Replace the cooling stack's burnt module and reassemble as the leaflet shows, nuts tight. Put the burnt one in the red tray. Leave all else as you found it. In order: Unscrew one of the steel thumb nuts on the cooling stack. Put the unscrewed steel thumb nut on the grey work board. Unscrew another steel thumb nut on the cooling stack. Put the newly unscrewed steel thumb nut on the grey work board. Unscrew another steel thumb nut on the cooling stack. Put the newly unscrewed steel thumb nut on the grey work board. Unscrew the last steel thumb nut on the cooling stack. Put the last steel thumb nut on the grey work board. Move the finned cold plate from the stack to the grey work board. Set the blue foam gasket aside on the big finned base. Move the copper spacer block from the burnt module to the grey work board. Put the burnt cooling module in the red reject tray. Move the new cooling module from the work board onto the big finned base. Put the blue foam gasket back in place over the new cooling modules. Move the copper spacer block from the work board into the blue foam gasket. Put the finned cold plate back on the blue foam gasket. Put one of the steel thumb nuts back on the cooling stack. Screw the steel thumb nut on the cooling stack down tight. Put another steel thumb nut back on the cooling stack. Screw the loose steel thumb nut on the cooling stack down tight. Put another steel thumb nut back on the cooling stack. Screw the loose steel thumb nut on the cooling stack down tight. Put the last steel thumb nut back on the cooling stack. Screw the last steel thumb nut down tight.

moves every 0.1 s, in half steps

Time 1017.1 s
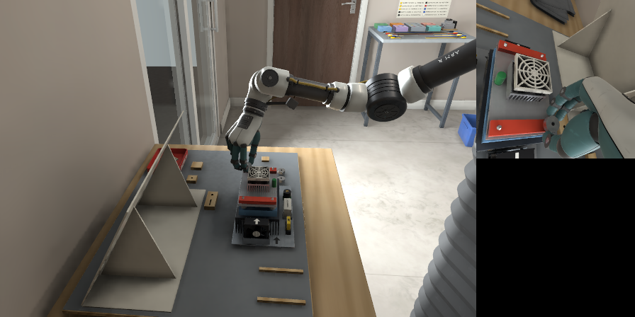C531 R505629453500600501447501415022t514528624i524565625m506566625r490541560l478539556e594585457

R504494497500450500500
R504494497500480500500r500500502l501500502
Rr500500502
R504496499500500500500
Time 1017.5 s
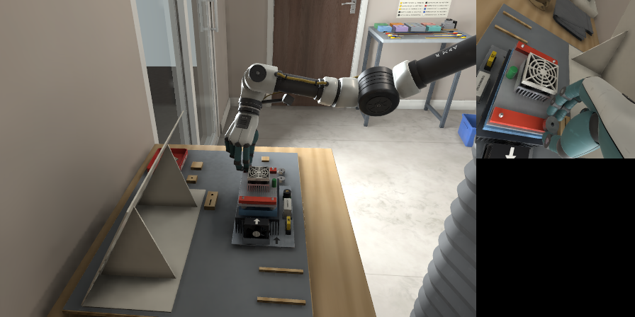C531 R505629452500600500461500408023t515528624i524565625m506566625r491541564l479539558e588579454

Rl500500501
R504496497r500499502l500500501
Rl500500501
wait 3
R504496497500502500500t500505500i500496500m500496500l500500501
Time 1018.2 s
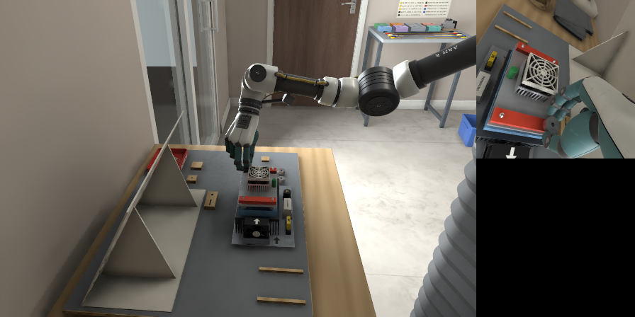C531 R505629452500600500461500408023t515528624i524565625m506566625r491540566l479539559e588579454

R502496498500504500500
R502496500500506502500t501500500i500496500
R502496498500510502500t501502499i500501500m500501500
R504496499500538500500t501507498i499499499m500499499r499501499l500500499
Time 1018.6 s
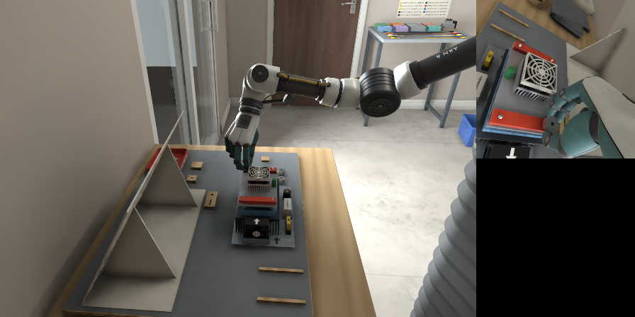C531 R505629452500600500458500409018t515529625i524562625m506563625r491540566l479539560e589580455

R504496499500570500500t501513497i499496499m500496499r500500497l501500497
R505496497500588500500t501508498i499497499m500497499
R503496495500594502500t502508498i499495499r500500497
R501496496500598502500t502509497i499494498m500496498r500500497l501500497
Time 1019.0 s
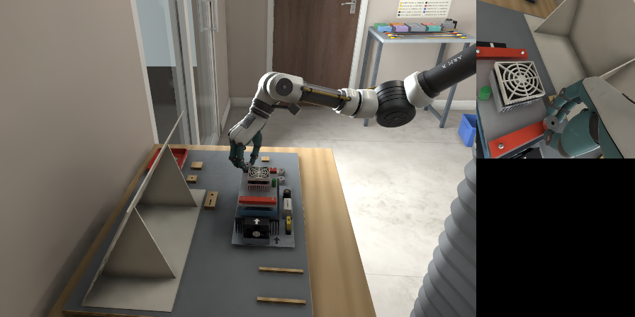C531 R505629453501600501420501440016t514532624i524563625m506562625r491540563l479539557e603591458

R501496496500600500500t503511497i499493498
R501496496500602500500t503512497i499493498m500495498r500500497
R501496496500606500500t504512497r500500497l500500498
R501496496502606500500t504513497l500500498
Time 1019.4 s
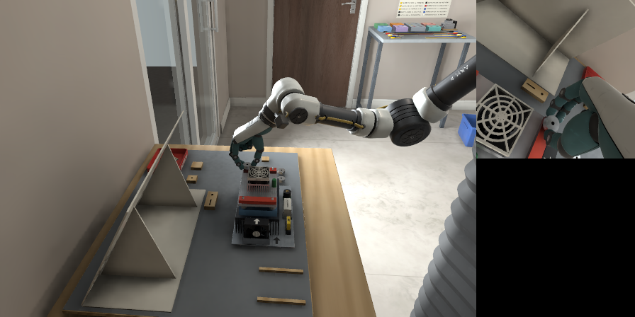C531 R505629453500600499401500517015t514532624i524563625m506562624r491540560l479539554e607599447

R501496496502610500500r500501498l500500498
R502496498502608500500
R500496498502608500500
R500496498502592500500i498492498r499501499l500501499
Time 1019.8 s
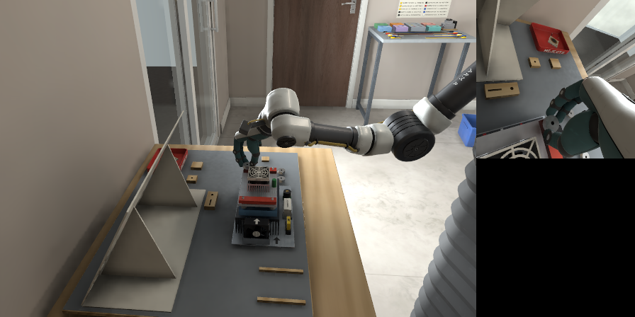C531 R505629452499600499434500575015t514532624i524563625m506561624r491540558l479539552e599598430

R501494496504552497500
R502496498502518498500
Rt504513496r500501499l500501499
hold
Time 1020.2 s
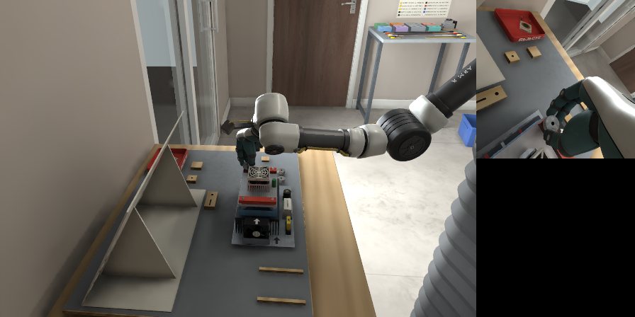C531 R505629452499600500462500593015t514532624i523562625m506561624r490541557l479541552e595595426

Rt502508498i500496499m500497499
R502496498500498500500t500501500i500499500m500499500r500500501l500499501
R502496498500480500500t500498500i500502500m500502500r500499501
R502496498500442500500t500497500i499503500m500503500
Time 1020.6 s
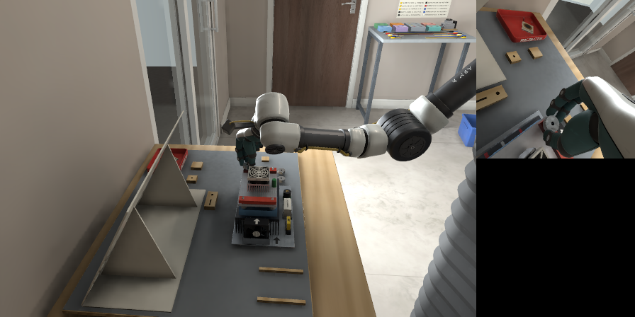C531 R505629452500600500457500590017t514530625i524563626m506562625r490541557l478540552e596596427

R502498498500410500500
R504496499500394500500
R504496499500392500500t500499500
R502496500500390500500
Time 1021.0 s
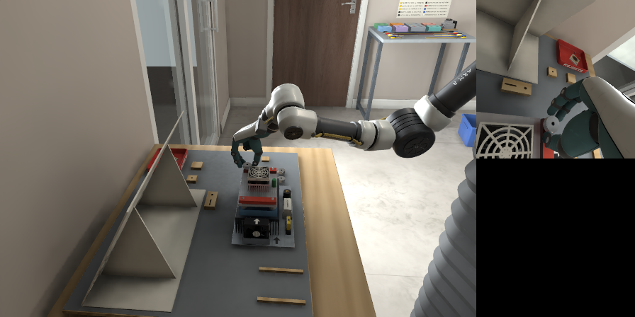C531 R505629452500600500409500542022t514528624i523566626m506565625r490541557l478540552e605600440

R502496498500390500500i501500500r500500502l501499503
R502494498498394500500t501499500m500501500r500498503
R502496500498396500500r500499506
R502496500498400500500t501500500l500500502
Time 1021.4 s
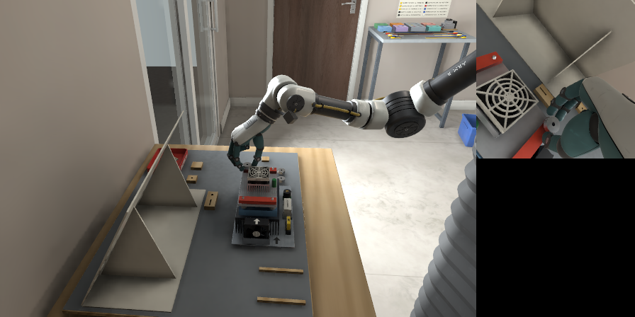C531 R505629452500600501406501467023t515527624i524566626m506565625r490539561l479539555e606594456

R502496500498404500500
R502494498498410500500r500500502l500500502
R502494498498416498500r500500502
R502494498498430500500m500501501l500500502
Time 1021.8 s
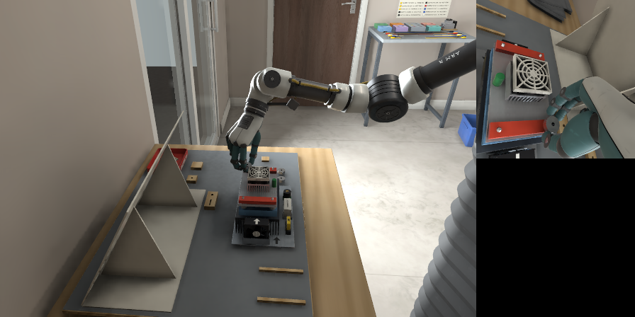C531 R505629452500600501445501416023t515528624i524566626m506566625r490540564l478539557e593584457

R504494497498458500500
Rr500501501l500500502
hold
Rl501500501
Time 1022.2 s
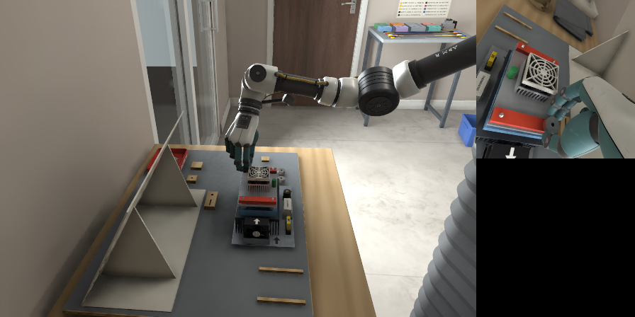C531 R505629452500600500462500408024t515528624i524566626m506567626r490540566l478539559e588579455

hold
R502496498t500504500i500496500m500496500
R502496498502502500500t500505500i500494500m500494500
R502496498502504500500t500505500
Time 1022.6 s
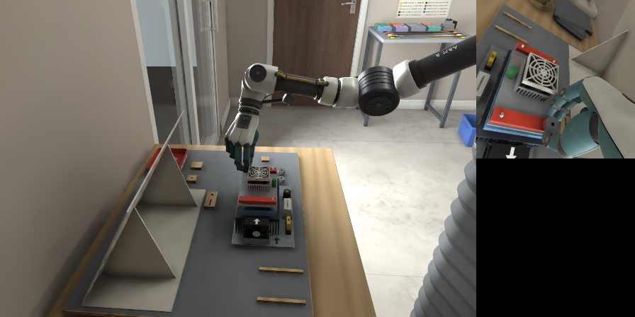C531 R505629452500600500461500408019t515529625i524563626m506563626r490541566l479539559e588579454

R504496497500504500500t500503499i500499499m500499499
R504496497500506500500t501509497i499497498m500498498r500500498l500500499
R502496500500532500500t501514495i499495497m500496497r500500497l500500497
R502496498500566502500t502514496i499494498
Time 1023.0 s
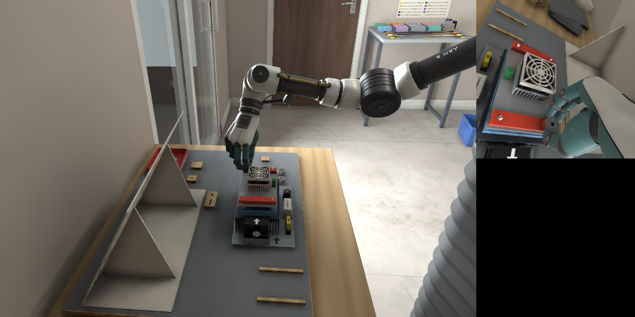C531 R505629453501600500451501413016t515530624i524562625m506561624r490541564l479539558e591582456

R504496497500586502500t501512497r500500497
R504494497500594502500t502510497i499495499m500498499r500500497l501501498
R503496495500598500500t502511497i499494499m499496499l501501498
R501496496500598500500t503513496i498493498m499495498r500500497l501501498
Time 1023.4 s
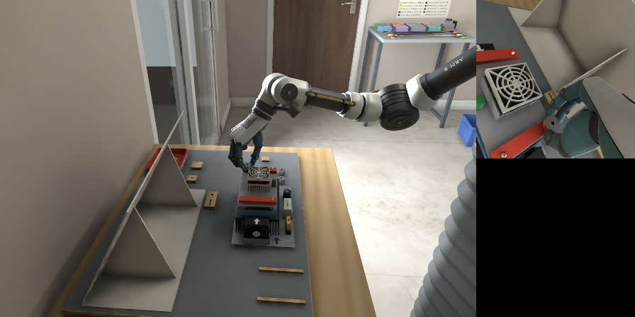C531 R505629453501600500408501460016t514531624i524562625m506562624r491540561l479540555e605593457

R501496496500602502500l500500498
R501496496502606502500t504513496r499500497l500500498
R502496498502608500500m500495499l500500498
R500496498502608500500r500501498l500501498
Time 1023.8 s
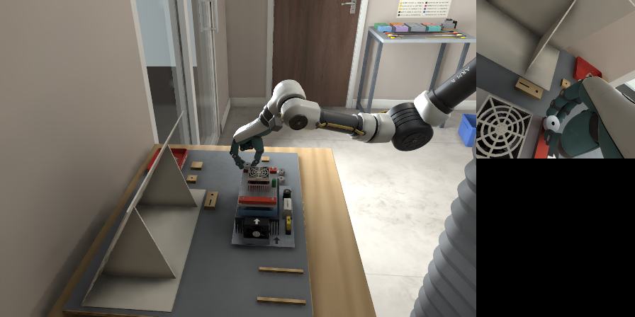C531 R505629452500600499405500532015t514532624i523562625m506561624r490540558l479540553e607600443

R500496498502608500500
R502496498502608500500
R502494498502600498500m500496498r499501499l500501499
R502494498502560498500
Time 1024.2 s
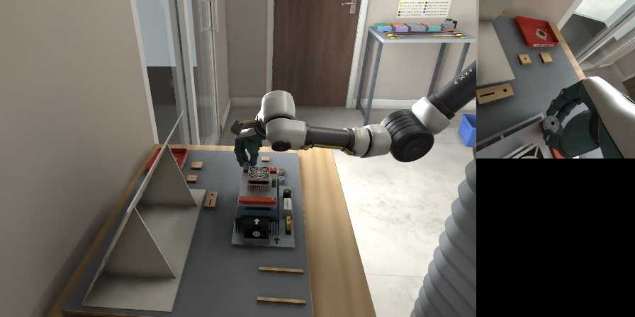C531 R505629452499600499453500588015t515531624i523562625m506561625r490541557l479541551e597596428

hold
R502494498502504500500r500501499
hold
Rt503509498i500495499m500498500
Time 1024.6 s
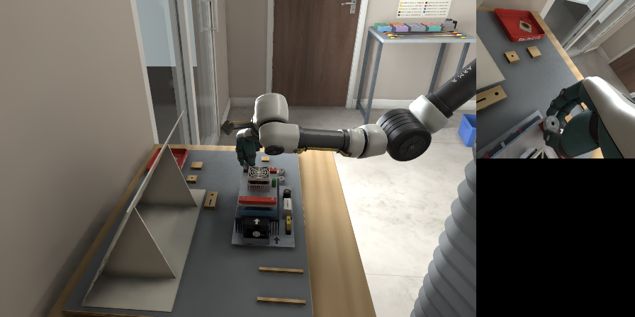C531 R505629452499600500462500593015t514531624i523562625m506561625r490542556l478542551e595595426

Rt502506499i500496499m500499500
R502494498500498500500t501502500i500499500
R502496498500486500500t500499500i499501500m500501500
R502496500500450498500t500498500i499502500m500502500
R502496500500414498500m500502499
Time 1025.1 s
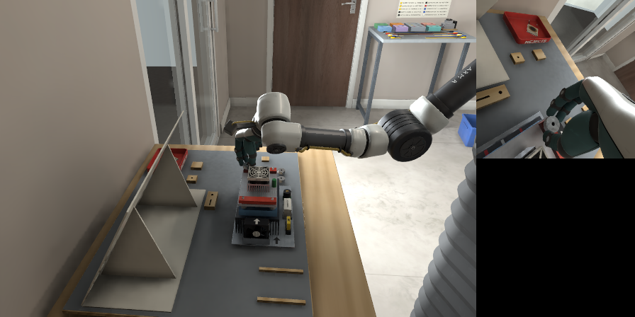C531 R505629452500600500449500586019t514529624i523564626m506563625r490543556l478542551e597597428

R504498499500394500500
R504496499500390500500i500501500
R504496499498392500500
R502496498498394500500
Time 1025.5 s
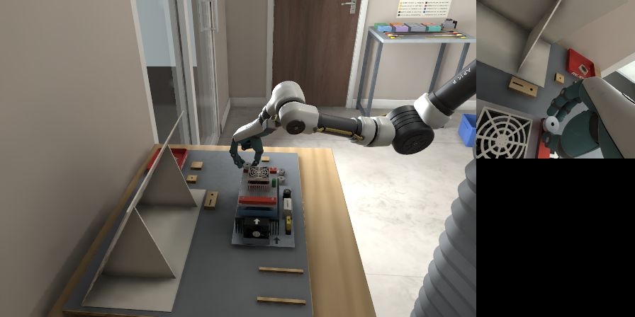C531 R505629452501600501404500526021t514528624i523565625m506564624r490543556l478542551e606600444

R502498498498394500500m500501501r500499502l500499501
R502496498498396500500
R502496500498400500500
R502496500498402500500m500501500r500500502l500500501
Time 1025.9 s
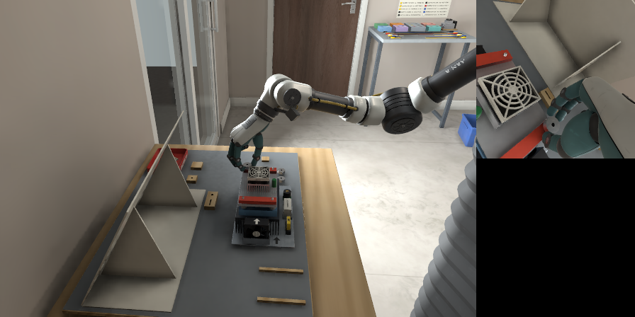C531 R505629452500600501411501454022t514528624i523565625m506565625r490541557l478541552e604592457

R502496500498408500500l500500501
R502494500498412498500i501501500l500500502
R504494497500424498500r500500502l501498503
R503494495498452500500l501498503
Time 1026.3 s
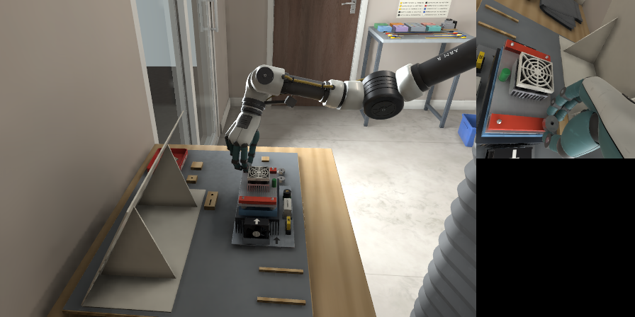C531 R505629453500600501454501411022t514528624i524566625m506566625r490542559l478540554e590581455

Rt501500500r500500502l501499503
Rt501500500r500500502
hold
Rr500500502l500500502
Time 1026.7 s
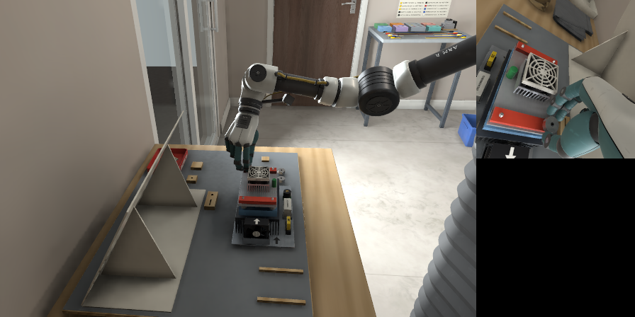C531 R505629452500600500461500408023t515528624i524566625m506566625r490541562l479539557e588579454

Rt500502500i500498500m501499500r500499504l500500503
Rt500505500i500495500m501496500
R504496497502504500500i500495500
Rt500500499i500494500m500495500
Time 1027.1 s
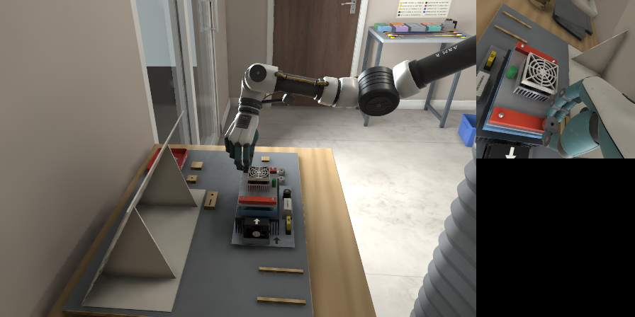C531 R505629452500600500460500408019t515529625i524562626m507563625r490540566l478539559e588579454

R504496497500504500500t500500499i500497500m500495500
R504496497500506500500t500504499i499498499m500499500
R504496499500506500500t502518496i498494498m499496498r500500498l501500499
R504496499500522500500t503529491i498489496m499491495r500500497l501500497
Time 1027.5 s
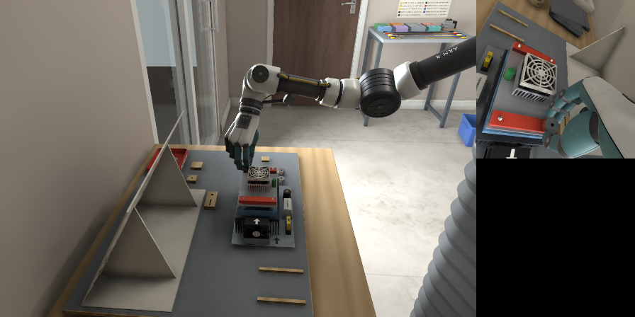C531 R505629452500600501457501410018t514528624i524561626m507561626r490540566l478539559e589580455

R502496500500546500500t505533486i498485494m499487493
R504496497500564502500t505531487r500500497
R503496495500570502500t505531487i497483493m499486493r500500497l501500498
R503496495500570500500l501500498
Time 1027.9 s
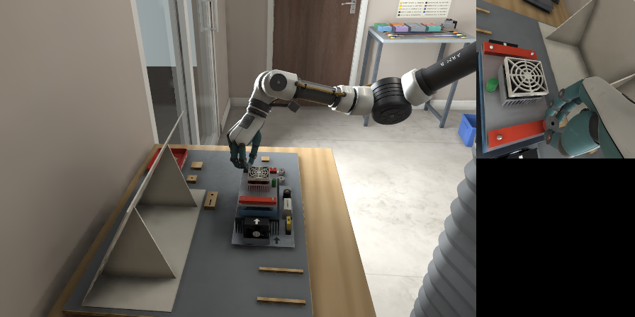C531 R505629453500600501425500434013t513532624i525560625m506560625r490540562l479539556e600589459

R501496496500572500500r500500497l500500498
R502496498500572502500i496484494l500500498
R502496498500572502500
R502496498500570500500t507531487r500501497l500501498
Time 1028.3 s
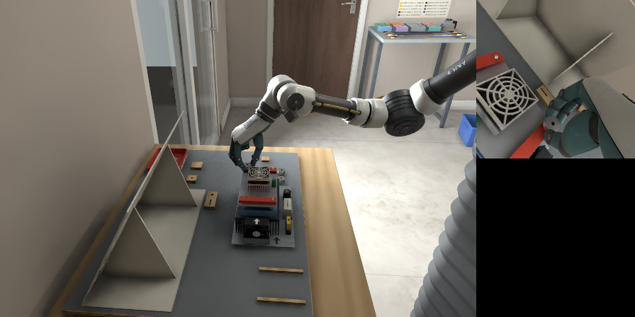C531 R505629452500600500402500479013t513532624i525560625m505560625r490540559l479539554e607596455

R502496498502572500500
R502496498502570500500
R502496498502570500500i496483493r499501499l500501499
R502496498502572500500
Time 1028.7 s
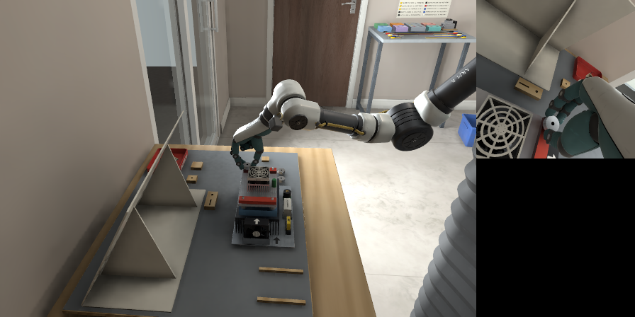C531 R505629452500600500403500523013t514532624i525561626m505560625r490541557l479540552e607600444

R502496498502572500500
R502496498502572500500i497482493r500502499l500501499
R502496498502572500500
R502496498502572498500
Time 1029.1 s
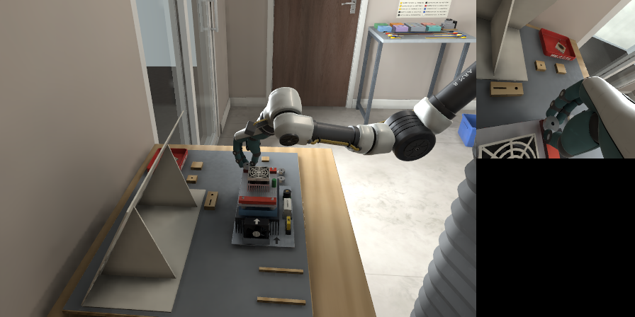C531 R505629452499600500426499568014t514532624i523561626m505560625r490543556l478542551e602599432

R502496498502572498500
R502494498502554498500
R502494498502526500500
hold
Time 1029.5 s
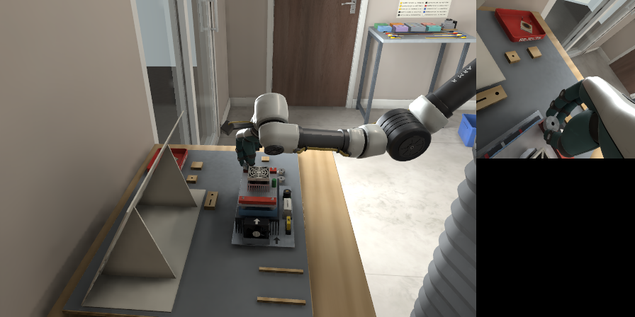C531 R505629452500600501462499592014t514532624i523561626m505560625r490543556l478542551e595595426

hold
Rt504522492i498487495m500491496
R502496498500498498500t501507498i500496499m500497499
Rt500499500i500501500m500501500
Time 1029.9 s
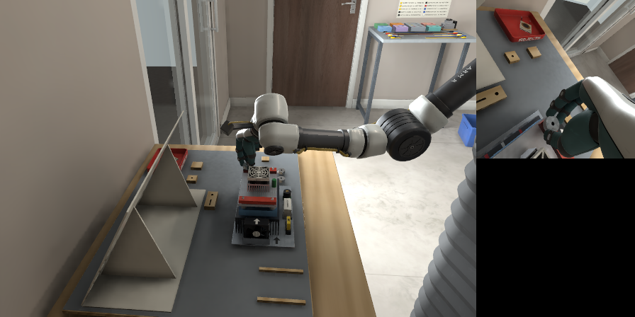C531 R505629452500600501462499592014t514532624i523562626m505561625r490543556l478542551e595595426

R504496499500490500500t500497500i500503500m500503500
R504496499500456500500t500496500i499504500m500504500
R502496500500418500500
R504496499500396500500i500502500r500499501l500500501
